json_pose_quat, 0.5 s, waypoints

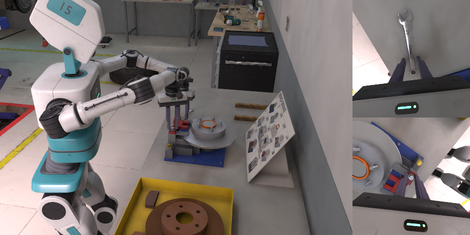R 465 100 143, 0 0 -100, -98 -18 0, 25. L 536 426 25, 0 0 -100, 89 -45 0, 39. Base. Camera 409 -1257 909, 5 88 -47, 100 -5 0
{"right": {"position": [0.465, 0.100, 0.143], "rotation": [0.000, -0.768, 0.640, 0.000], "gripper": 0.025}, "left": {"position": [0.536, 0.426, 0.025], "rotation": [0.002, 0.852, 0.524, -0.001], "gripper": 0.039}, "base": [0.000, 0.000, 0.000]}

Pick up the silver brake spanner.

{"right": {"position": [0.464, 0.099, 0.163], "rotation": [0.001, -0.766, 0.643, -0.001], "gripper": 0.028}, "left": {"position": [0.536, 0.426, 0.013], "rotation": [0.003, 0.852, 0.524, 0.000]}}
